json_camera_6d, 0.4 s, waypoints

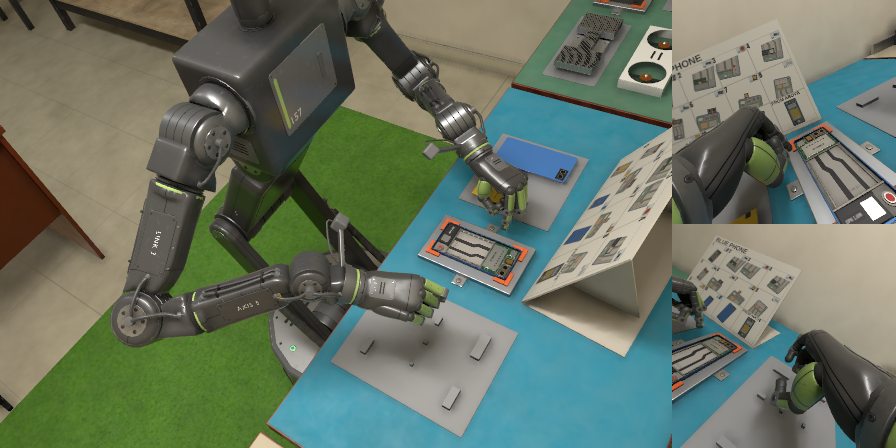R 160 131 1034, 61 34 72, 78 -5 -63, 16, tips 17 25 106, 17 68 107, 7 43 74, -10 40 66, -21 39 60. L 329 -1 1158, 20 91 36, -62 -17 76, 0, tips 21 -44 80, 17 -48 124, 6 -44 74, -10 -40 66, -22 -39 59. Base. Camera 1010, -18 -61 -77
{"right": {"position": [0.160, 0.131, 1.034], "rotation": [0.178, -0.938, 0.298, 0.775, -0.053, -0.629], "gripper": 0.016, "thumb": [0.017, 0.025, 0.106], "index": [0.017, 0.068, 0.107], "middle": [0.007, 0.043, 0.074], "ring": [-0.010, 0.040, 0.066], "little": [-0.021, 0.039, 0.060]}, "left": {"position": [0.329, -0.001, 1.158], "rotation": [-0.756, 0.378, -0.534, -0.624, -0.170, 0.763], "gripper": 0.000, "thumb": [0.021, -0.044, 0.080], "index": [0.017, -0.048, 0.124], "middle": [0.006, -0.044, 0.074], "ring": [-0.010, -0.040, 0.066], "little": [-0.022, -0.039, 0.059]}, "base": [0.000, 0.000, 0.000]}

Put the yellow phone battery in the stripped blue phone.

{"right": {"position": [0.161, 0.130, 1.035], "rotation": [0.178, -0.938, 0.298, 0.775, -0.053, -0.629], "gripper": 0.016, "thumb": [0.017, 0.025, 0.106], "index": [0.017, 0.068, 0.107], "middle": [0.007, 0.043, 0.073], "ring": [-0.010, 0.040, 0.066], "little": [-0.021, 0.039, 0.059]}, "left": {"position": [0.371, -0.132, 1.195], "rotation": [-0.816, 0.328, -0.475, -0.557, -0.231, 0.798], "gripper": 0.000, "thumb": [0.021, -0.044, 0.080], "index": [0.017, -0.048, 0.124], "middle": [0.006, -0.043, 0.074], "ring": [-0.010, -0.040, 0.066], "little": [-0.022, -0.038, 0.060]}, "base": [0.000, 0.000, 0.000]}
